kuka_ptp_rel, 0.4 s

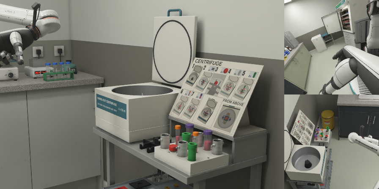R joints 9 -2 103 -117 156 120, 347 -278 397, -5 -80 -59, -100 7 -2, 97, tips 21 -16 175, 22 143 178, 9 62 112, -15 57 97, -31 54 92. Torso joints 402. Base. Camera 783 -1634 531, 6 98 -19, 100 -6 0

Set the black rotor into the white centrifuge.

PTP_REL {A1 -0.85, A2 -0.53, A3 1.07, A4 1.96, A5 -2.47, A6 1.28}
GRIP(83.5)
SET_thumb({thumb_x 0.2, thumb_y 10.7, thumb_z 0.9})
SET_index({index_x 0.2, index_y -15.1, index_z 2.0})
SET_middle({middle_x -0.2, middle_y -0.2, middle_z -5.6})
SET_ring({ring_x 0.0, ring_y -0.1, ring_z -1.8})
SET_little({little_x 1.1, little_y 1.0, little_z -3.8})
